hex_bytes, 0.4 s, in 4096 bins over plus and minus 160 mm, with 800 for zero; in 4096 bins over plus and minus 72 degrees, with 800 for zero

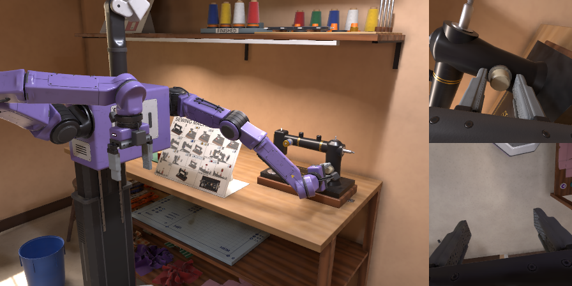R -218 348 901, 0 100 0, 63 0 78, 94. L 457 520 1347, 63 0 78, 20 97 -17, 40. Base. Camera 1445, 0 29 96, 100 -1 0

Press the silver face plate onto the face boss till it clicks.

8008008008008008000007A179B6498397F37F47DA800800800
